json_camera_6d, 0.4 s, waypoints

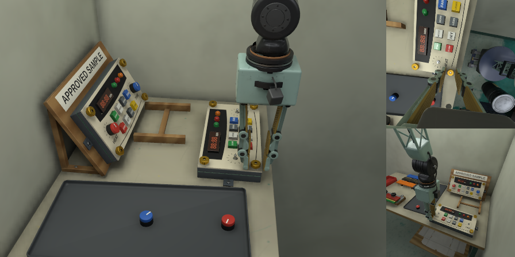R 146 68 875, -1 83 56, 100 5 -7, 34. Base. Camera 604, 0 -83 -56
{"arm": {"position": [0.146, 0.068, 0.875], "rotation": [0.083, -0.553, 0.829, 0.996, 0.051, -0.066], "gripper": 0.034}, "base": [0.000, 0.000, 0.000]}

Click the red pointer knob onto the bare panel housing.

{"arm": {"position": [0.120, 0.074, 0.813], "rotation": [0.060, -0.554, 0.831, 0.998, 0.035, -0.049], "gripper": 0.034}, "base": [0.000, 0.000, 0.000]}
